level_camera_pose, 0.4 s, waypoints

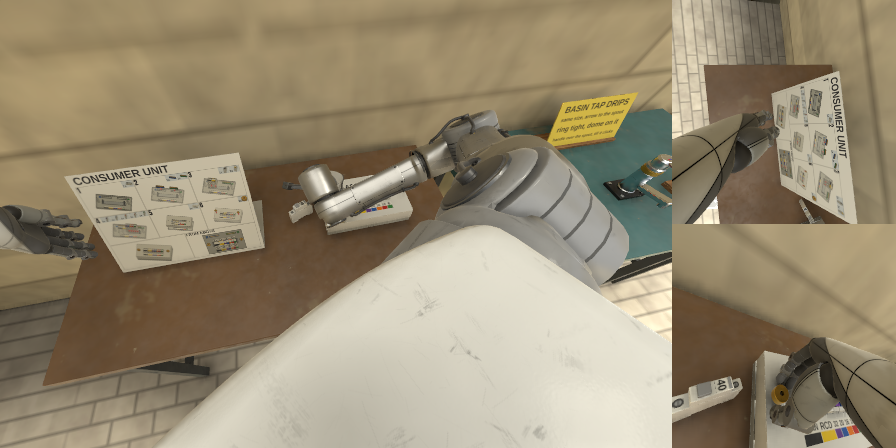R -25 681 510, 0 100 0, 29 0 96, 32, tips 15 26 134, 26 75 136, 6 74 135, -11 44 71. L -448 405 284, 54 45 71, 53 -84 13, 40, tips 30 -104 101, 29 -155 104, 5 -166 111, -19 -156 105. Base. Head -43 58. Camera 759, 0 85 52, 100 0 0
R494670378500600500529500596032t500500500i500500500m500500500r500500500 L388601321554545571553416513040t500500500i500500500m500500500r500500500 B500500500 E500500

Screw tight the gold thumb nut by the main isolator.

R494670378500600499461500592033t500499500 L388601321554545571554417513040m500501501 B500500501 E498500
